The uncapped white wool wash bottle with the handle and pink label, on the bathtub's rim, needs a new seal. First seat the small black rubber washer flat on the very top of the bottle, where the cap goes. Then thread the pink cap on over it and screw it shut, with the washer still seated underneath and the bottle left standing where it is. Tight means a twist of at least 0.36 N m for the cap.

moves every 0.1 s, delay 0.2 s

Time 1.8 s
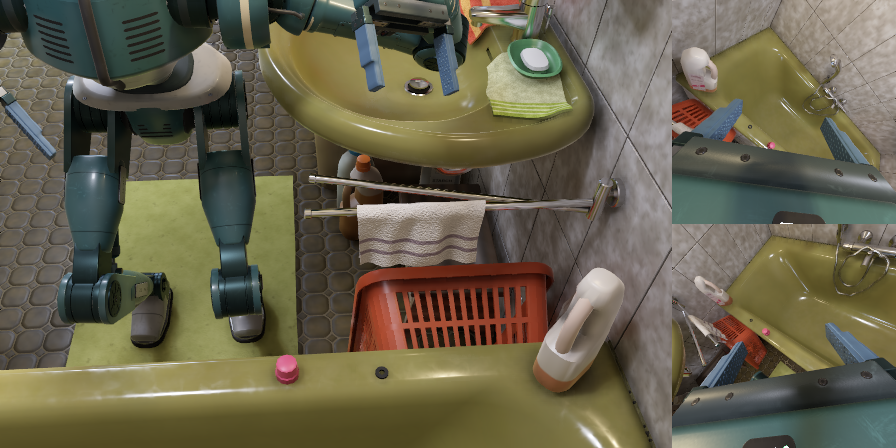C546 R407627386563565458436513424110e318642417 L525609411516561422418464455110e545637487

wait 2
L500501499
L499502497
L498503495501501501500
L497503494501501502500e500500496
L497505492501501502500e500502494
L496507490501502502500e500503496
L495507489501502502500e500501496
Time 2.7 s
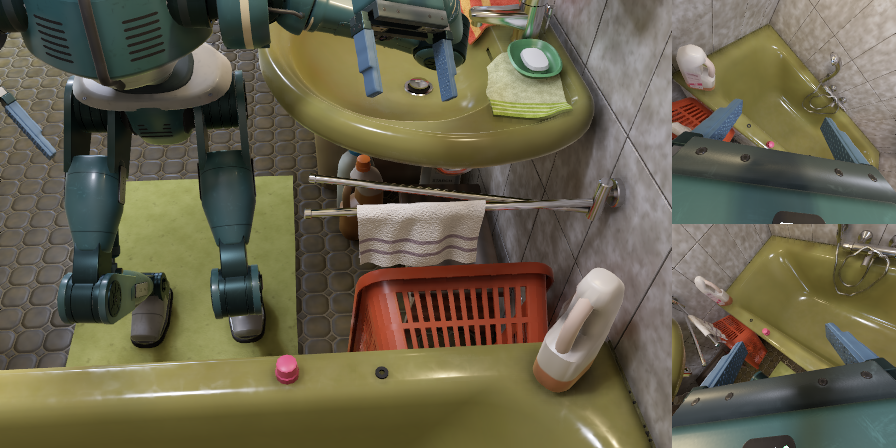C546 R407627386563565458436513424110e318642417 L524610409514562423418463455110e545637487

L494508488501502502500e499500493
L493510486502502503500e500501493
L493512484502502503500e500500493
L492513483502502503500e500501493
L490515483502502503500e499501492
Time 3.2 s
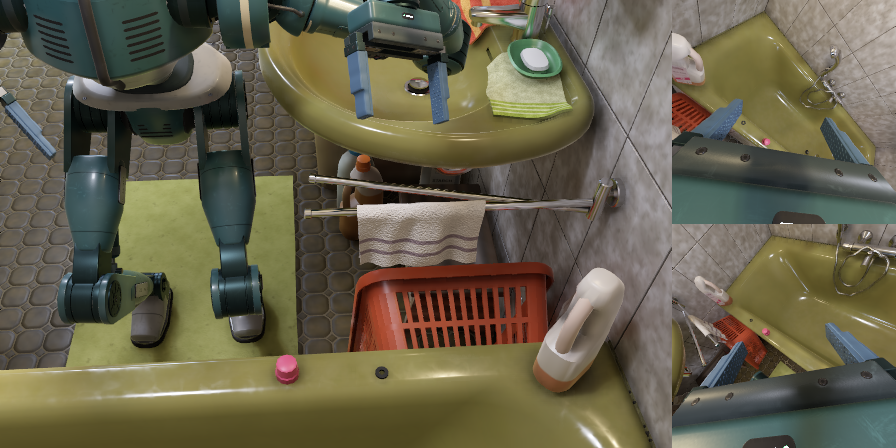C546 R407627386563565458436513424110e318642417 L521615403509565424419461457110e545637483

L490516482503502503500e500501492
L489517482503503503500e500501492
L488519482503503503500e499501491
L487521482503502503500e499501490
L486523481504502503500e500500490
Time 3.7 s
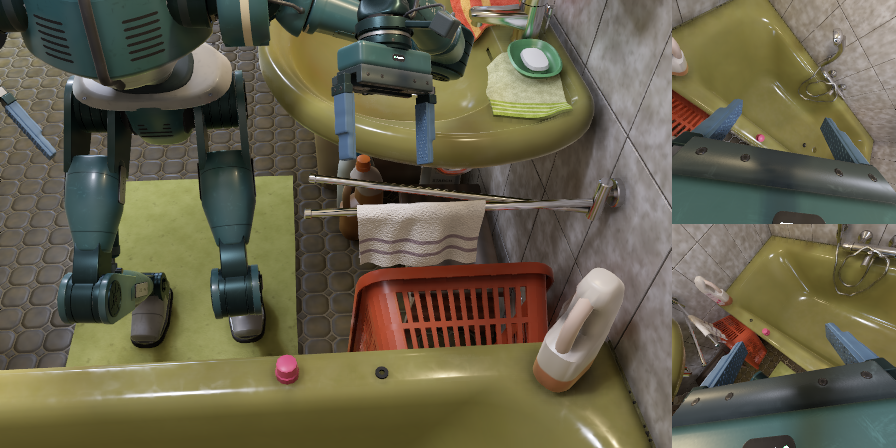C546 R407627386563565458436513424110e318642417 L516623393502569428419459458110e545637479

L486524482504503503500e499499490
L487525483504503502500e499499490
L486528484504502501500e499499490
L486529485504502501500e499498490
L487530487505502501500e499497490
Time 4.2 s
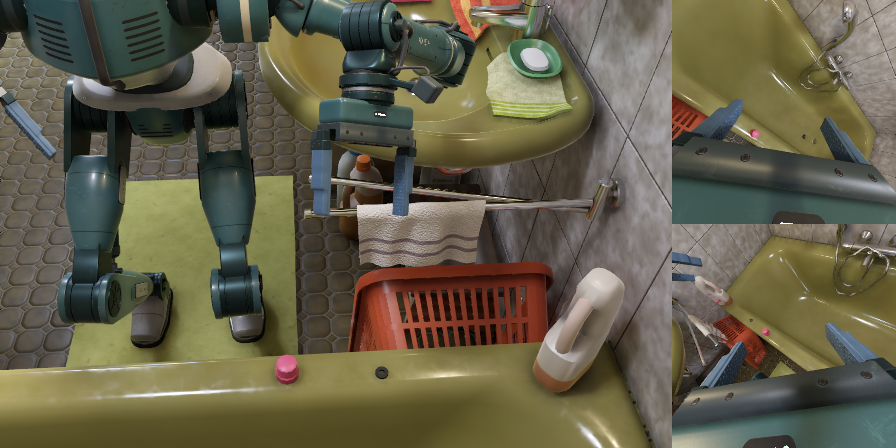C546 R407627386563565458436513424110e318642417 L509636383496574433419458458110e544636473

L488532488505502500500e499496490
L488533490504502500500e500495493
L490534492505501499500e500495492
L492535494505501498500e500495492
L493535496505502498500e500495493
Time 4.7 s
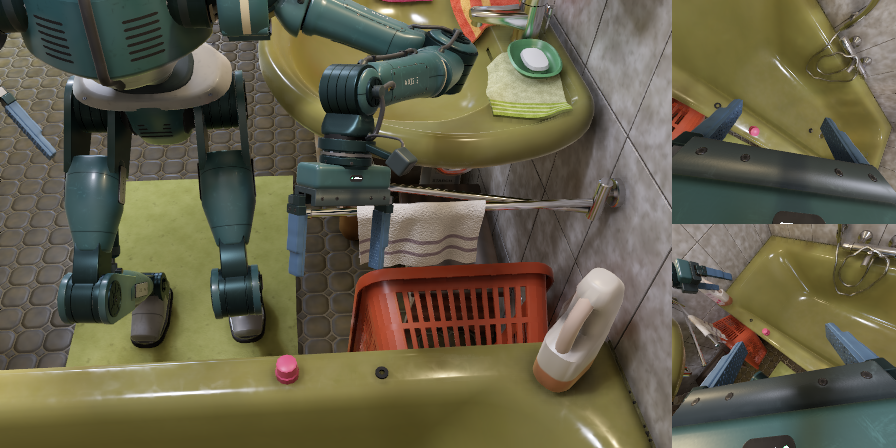C546 R407627386563565458436513424110e318642417 L502654376493580440418461457110e544635468

L495536498505501498500e500494493
L497535500505501498500e500494494
L500535502505501497500e501494496
L502535504505501497500e500494495
L504534505504501496500e500494495
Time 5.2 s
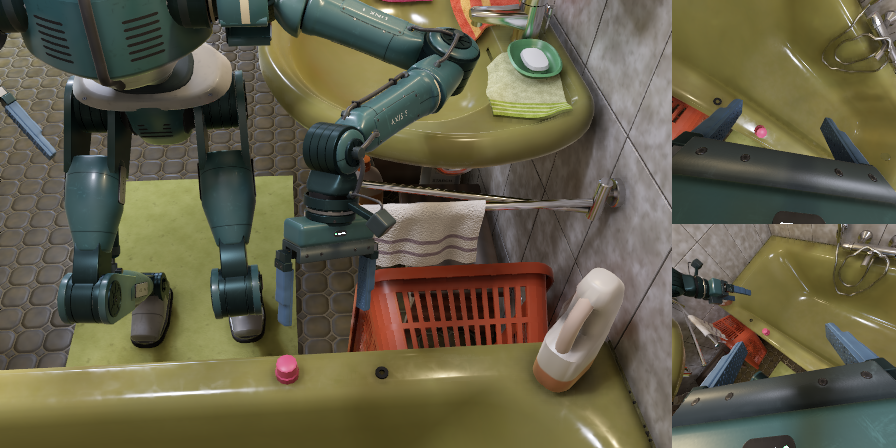C546 R407627386563565458436513424110e318642417 L499673374496586449416469455110e543632463

L505532507504501496500e500494495
L507531508504501496500e500495496
L509529509504501496500e500494496
L511528510504500496500e500493496
L512526511504500496500e500495497
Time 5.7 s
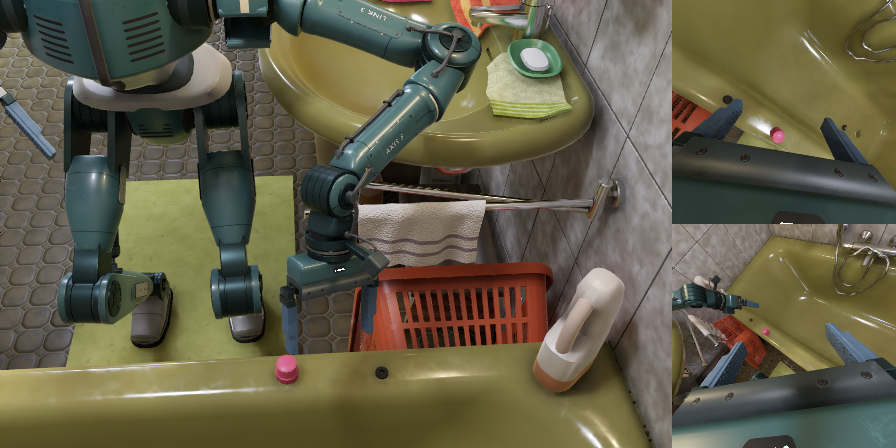C546 R407627386563565458436513424110e318642417 L501692377501590456413479455110e543629461

L513524511504501496500e500494497
L513522511503501496500e500494497
L513519511503500496500e500496498
L513517511503500497500e500497499
L513516511503500497500e500495498
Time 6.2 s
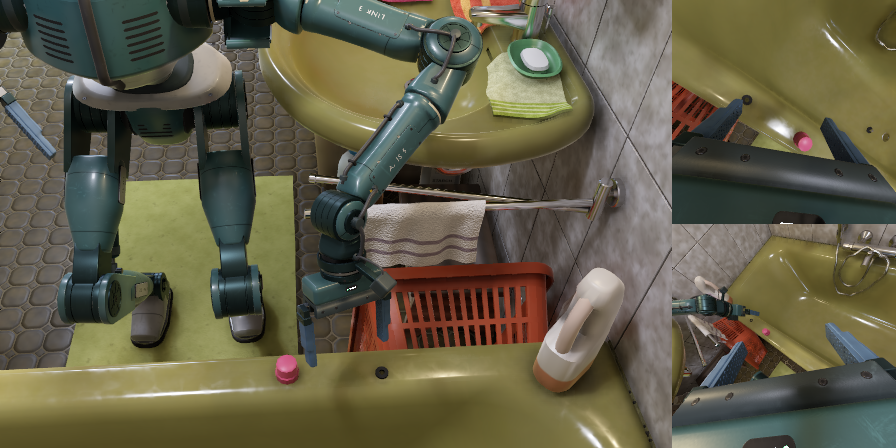C546 R407627386563565458436513424110e318642417 L508706382508592462412489455110e543626459

L513514510502500497500e500495498
L511512509502500497500e500496498
L510510509502501498500e500498500
L508508507502501498500e501497501
L508507506e500497499
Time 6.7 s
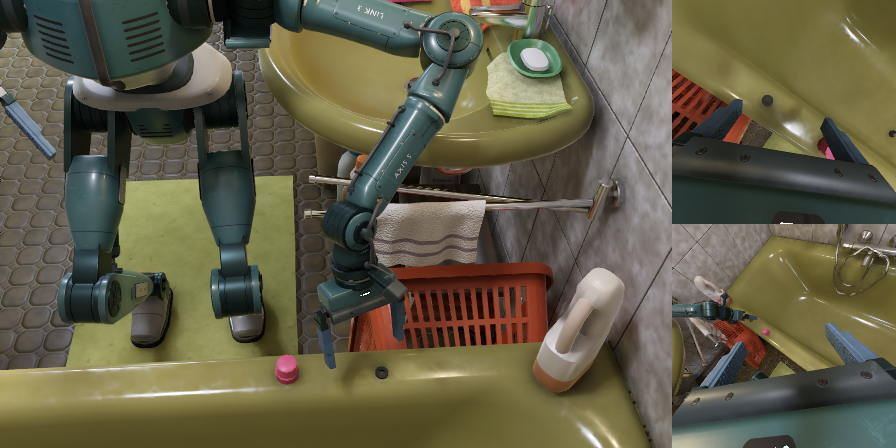C546 R407627386563565458436513424110e318642417 L515714388514593467411497454110e543623458

L506505504501500499500
L504503503
hold
L501500501
hold
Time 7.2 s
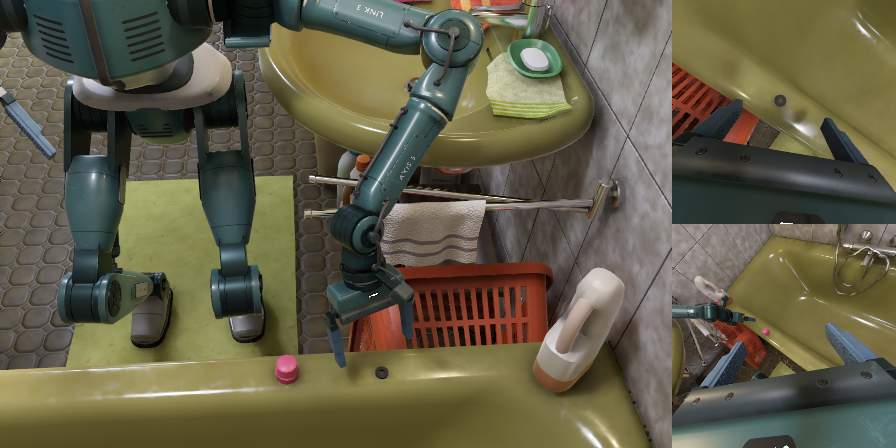C546 R407627386563565458436513424110e318642417 L519718391515594469411500455110e543623458

hold
L499500499500500500460
L501501498500500499460
L502502497500500499460
L503503496500500500460
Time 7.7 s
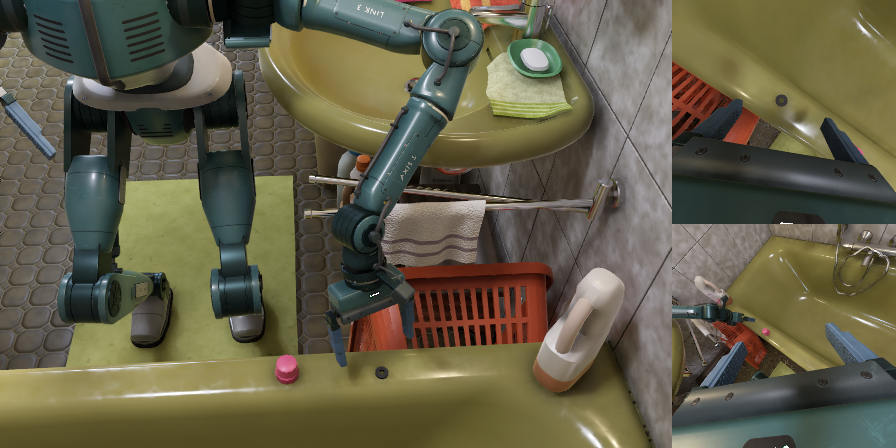C546 R407627386563565458436513424110e318642417 L519718391515594469411500455109e544623459

L503504496500500500460
L503505496500500500460
L502507497501500500462
L503509497
L503510496
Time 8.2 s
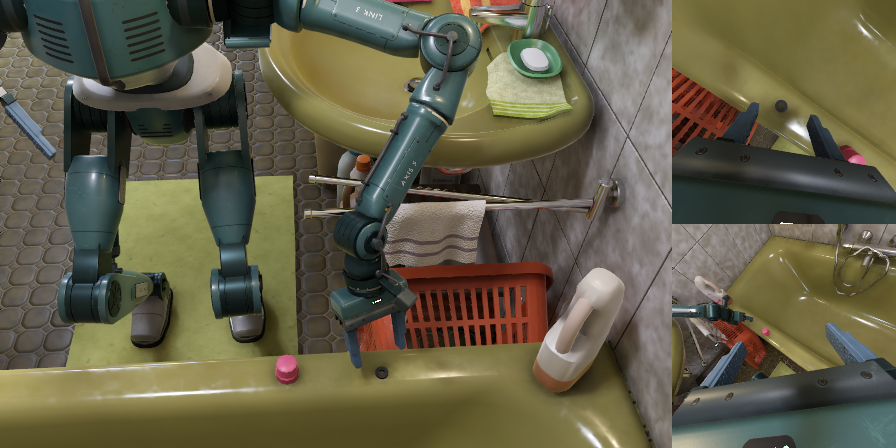C546 R407627386563565458436513424110e318642417 L520720389516594468411500455063e543623457

L504512495
L504513495
L502514496
L501514498
L500511500
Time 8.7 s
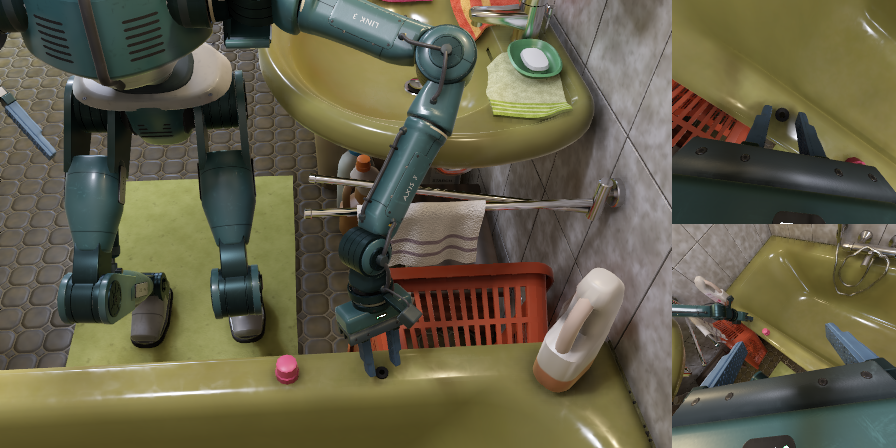C546 R407627386563565458436513424110e318642417 L522726386516594469411501455034e541626453

L500508501
hold
hold
L500504500500499500494
L500502500500499500466
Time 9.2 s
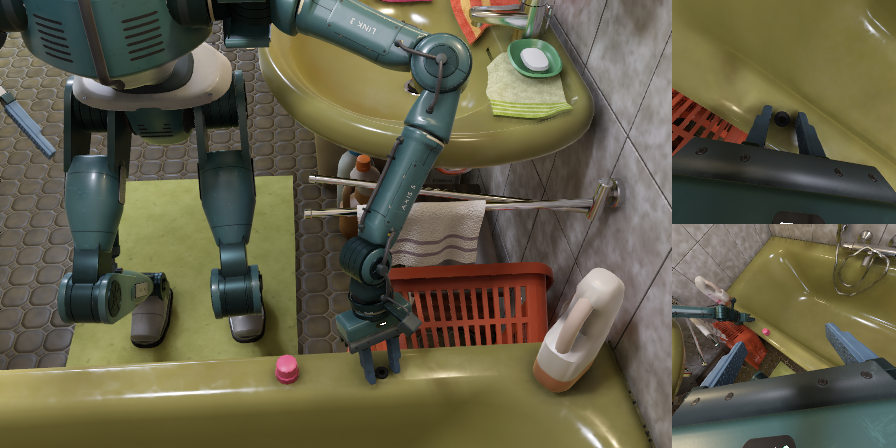C546 R407627386563565458436513424110e318642417 L522730386516594469411500455034e540628452

L500501500
L501501501501500499500
hold
L502500501
L502493501
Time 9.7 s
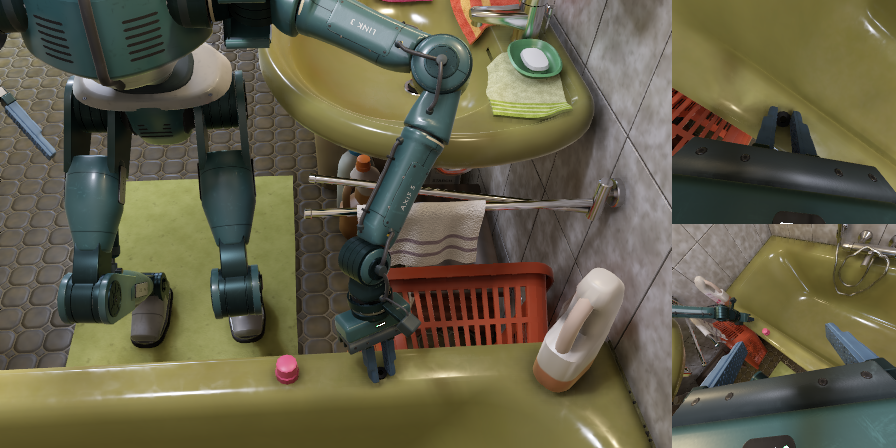C546 R407627386563565458436513424110e318642417 L522729386516594469411500454019e540628452

L502484500
L502474499
L505468500500499500500
L509461500500498500500e509481517
L514455500499497500500e509482521
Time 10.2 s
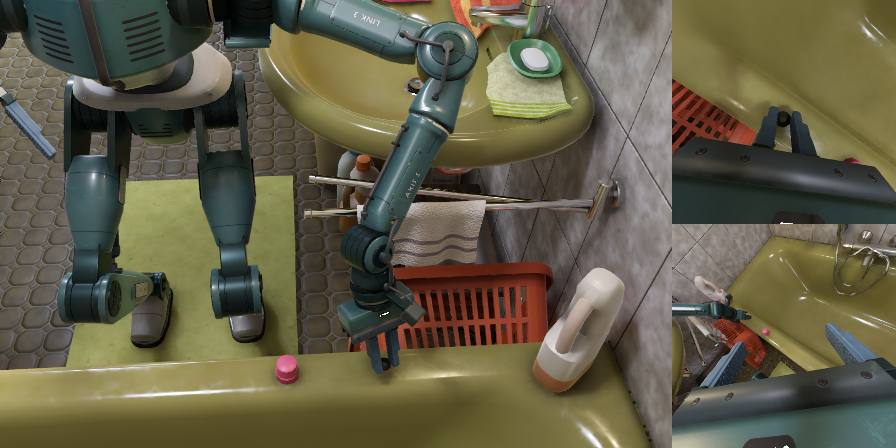C546 R407627386563565458436513424110e318642417 L523721386517594469411501454019e542625454

L519454500500497500500e509484525
L523456501500496500500e507487523
L526458500500495499500
L530460501500495499500
L533462501499495499500
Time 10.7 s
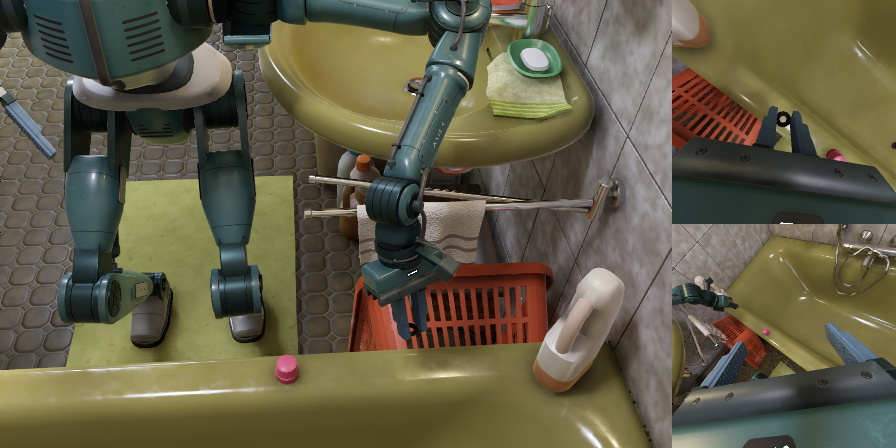C546 R407627386563565458436513424110e318642417 L533697386518593469414500449019e546616466

L535464501499494499500
L537467501500494499500
L540469501500494499500
L542472502499494499500
L544475502499494499500
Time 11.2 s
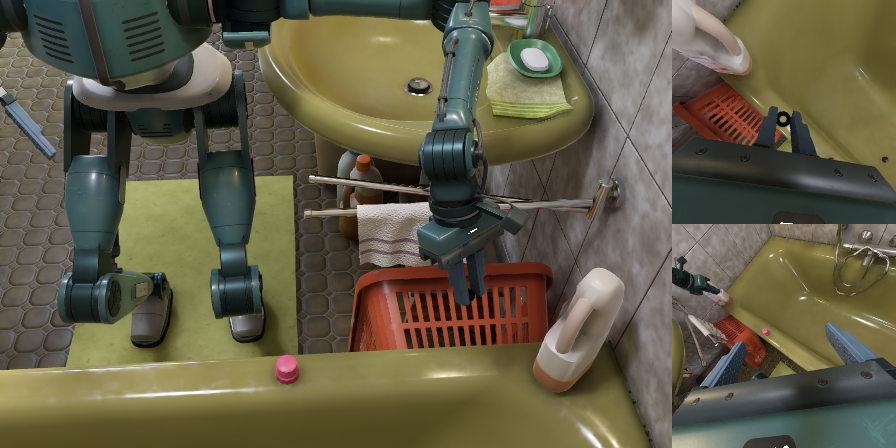C546 R407627386563565458436513424110e318642417 L552677387523593471420501440019e548613476

L546479501499495499500
L547482502500495499500
L547487502500495499500
L545491502500496499500
L540496502
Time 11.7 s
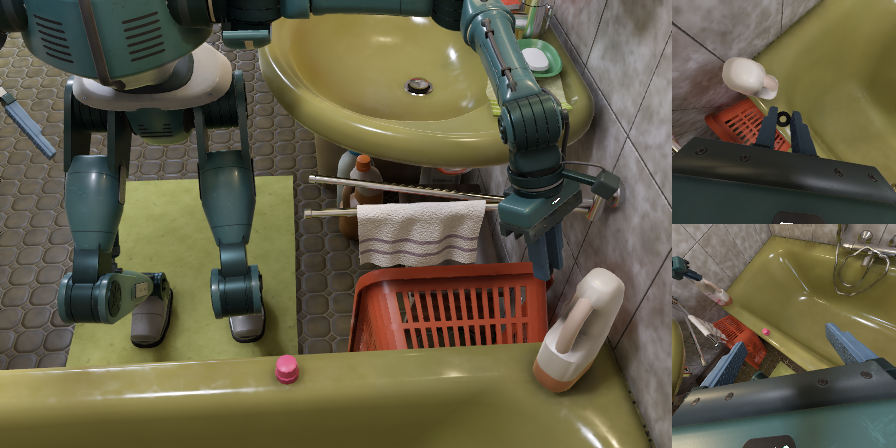C546 R407627386563565458436513424110e318642417 L577665388526592472426500432019e548612477

L532500501499499499500
L524502500
L516502501
L508501500
Le499496497
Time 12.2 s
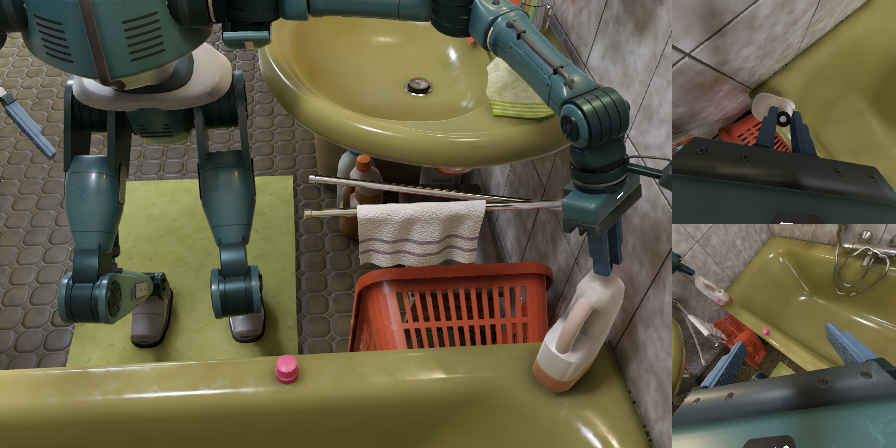C546 R407627386563565458436513424110e318642417 L595664389528592472429500430019e548612472

hold
hold
L501507501
L502513502
L502515501
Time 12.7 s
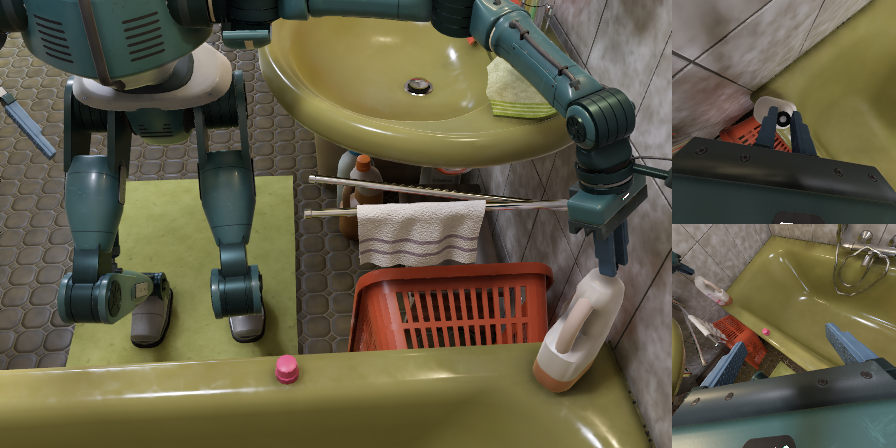C546 R407627386563565458436513424110e318642417 L596664388528592472429500430019e547612471

L501512501
L500509500
L500505500
hold
hold
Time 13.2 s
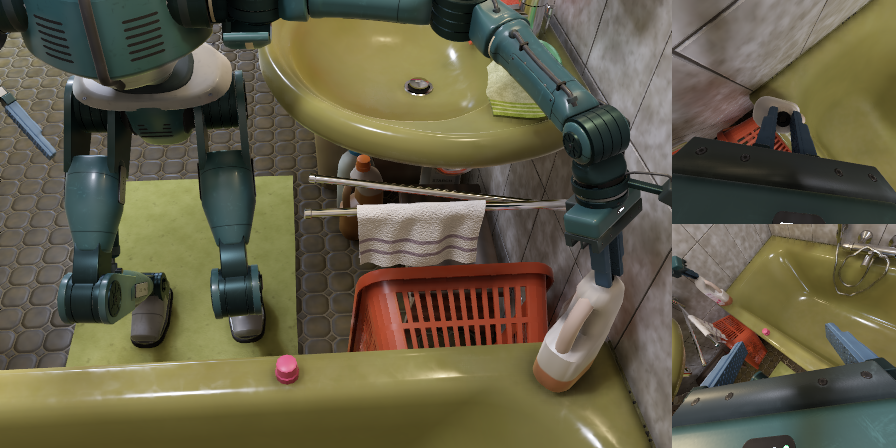C546 R407627386563565458436513424110e318642417 L597671389528592472429501430019e547613471

L500502500
L500503500
hold
hold
L500502501
L500500501501500501511
L500500500
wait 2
L499499500
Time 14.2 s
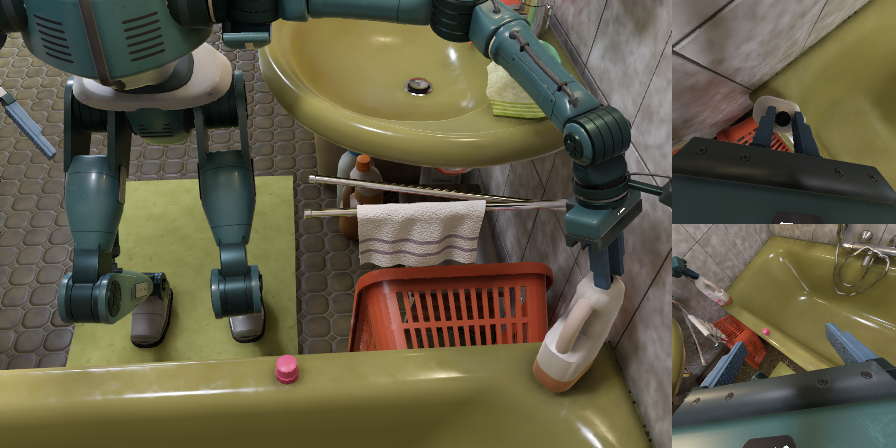C546 R407627386563565458436513424110e318642417 L597671389527592472429500430029e547613470

L494494500
L488488500
L479486500500499500500
L470487499500499500524
L459490498500498500500
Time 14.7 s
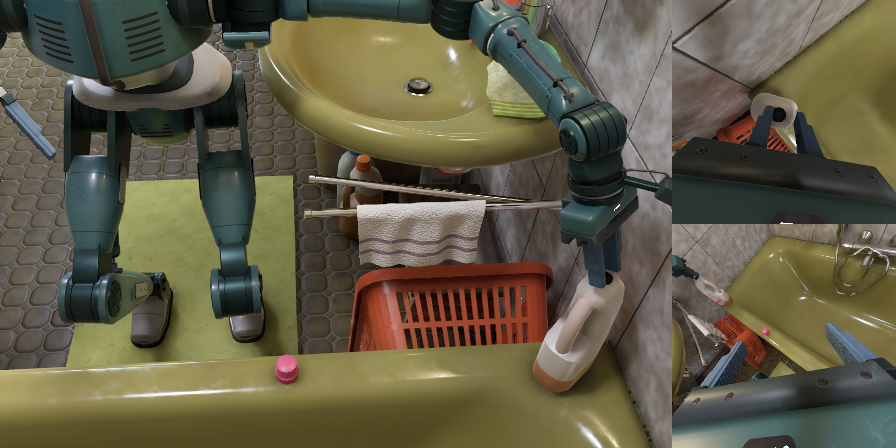C546 R407627386563565458436513424110e318642417 L594668389527592472429500430030e548613472

L452494498500498500500
L449498498500497500500
L448503499500497500500
L448507499500497501500
Re500501500 L449509499500496501500e499497493
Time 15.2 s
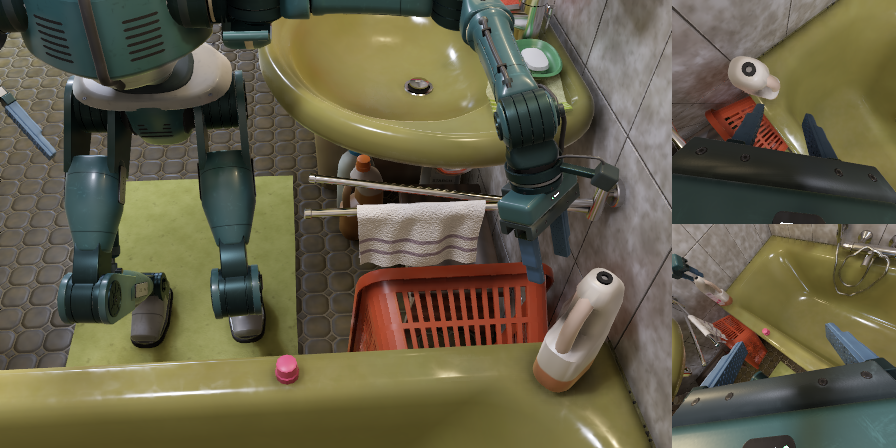C546 R407627386563565458436513424110e318642417 L571664388529592473431501427054e548613477

L449511499500496501500
L450512499500496500500
L450516499500496500500
L451517499500496501500
L452519499500496501500
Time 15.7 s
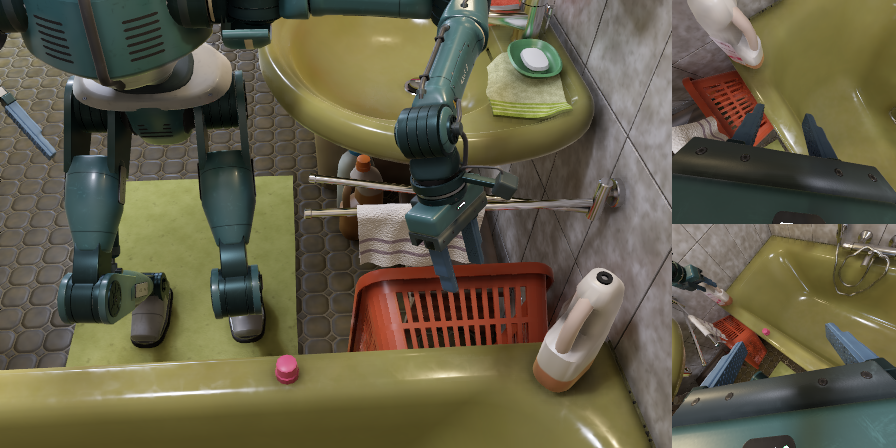C546 R407627386563565458436513424110e318642417 L543669388531592475437500423054e548612473

L453521499500495500500e491500468
L453523499500495500500e490500466
L454523499500496501500e487503464
L456526499500496501500
L458530499500496500500
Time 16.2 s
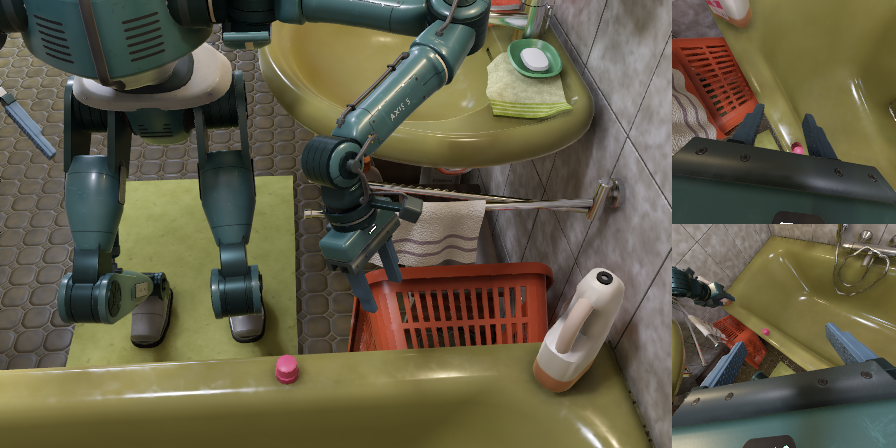C546 R407627386563565458436513424110e318642417 L516680388533592478444500417054e543612457

L460533499500497500500
L462535500500497501500
L467537500500497501500
L473539499500497500500
L481536500e480519482
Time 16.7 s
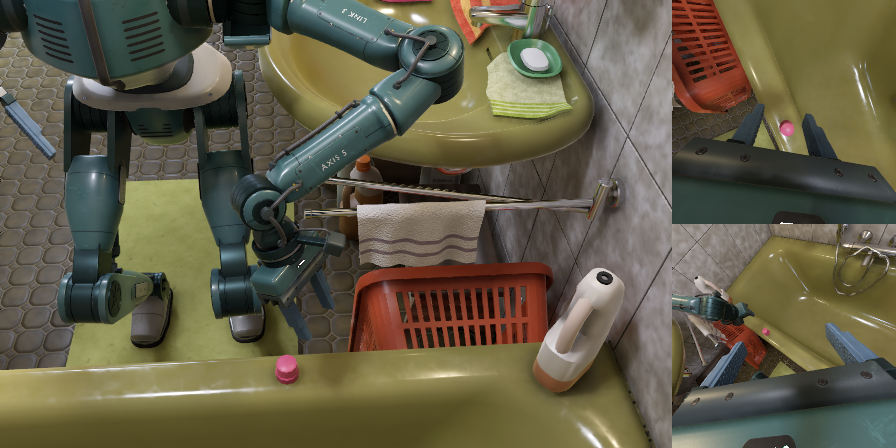C546 R407627386563566458436513424110e318642417 L494697387534592481450500414054e532620437

L488531500e486515489
L494523500500500501500e492511495
L498516500e496507498
L499508500
hold
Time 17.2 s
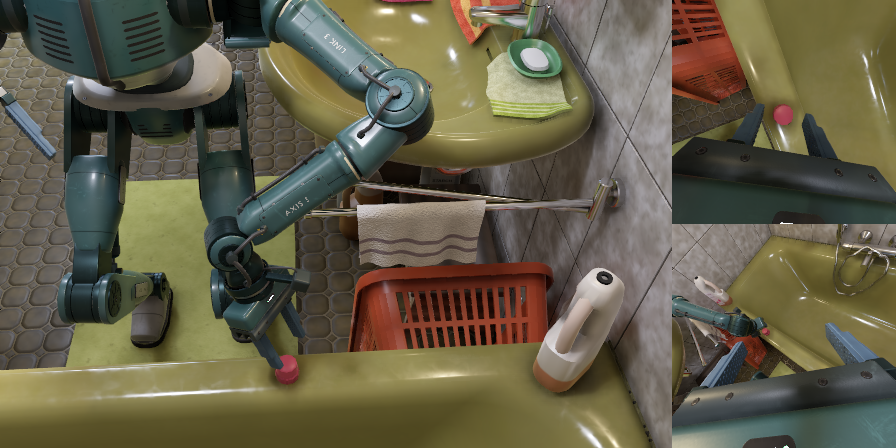C546 R407627386563566458436513424110e318642417 L484715387535592482452501412054e523629429

L500500500
hold
L500501499500500500496
L500505499
L500510498
L500515498499500500500
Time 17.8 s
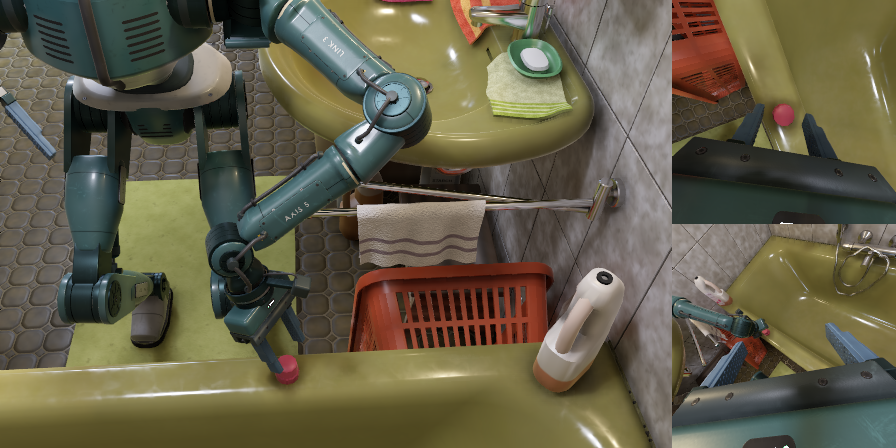C546 R407627386563565458436513424110e318642417 L484717387535592482452501412054e522630429

L500517498
L500517500
L500514500
L500511500
L500507500
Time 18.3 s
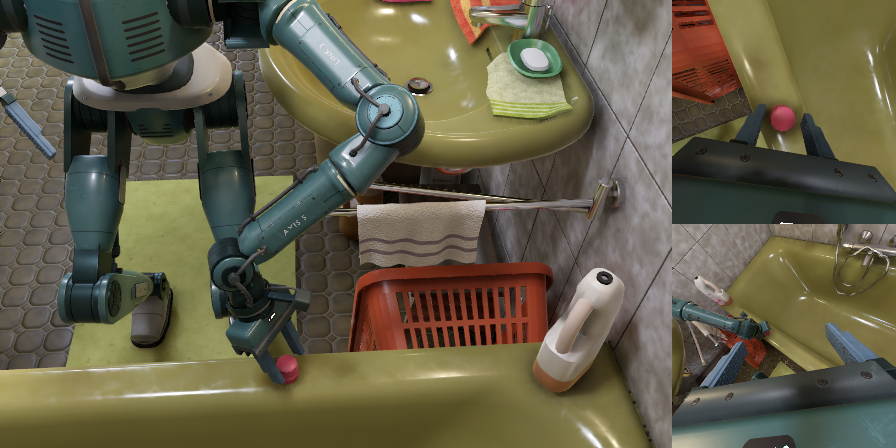C546 R407627386563565458436513424110e318642417 L484725386535592481453500412050e520635428

L500504500
hold
L500500500
L500500500500500500460
L500500500500500500460
